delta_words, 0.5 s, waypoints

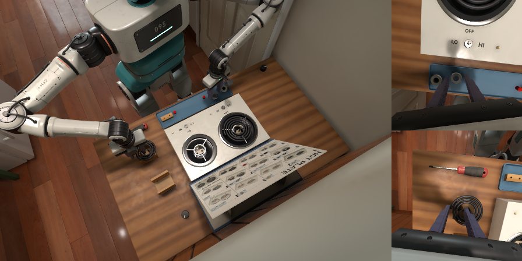R -266 959 284, 0 100 0, 90 0 44, 44. L 79 991 599, 0 100 0, -73 0 -69, 48. Base. Camera 1809, -1 93 38, 100 1 0

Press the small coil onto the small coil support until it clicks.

R right 9 up 63 tipaway 0 close 10 L right 0
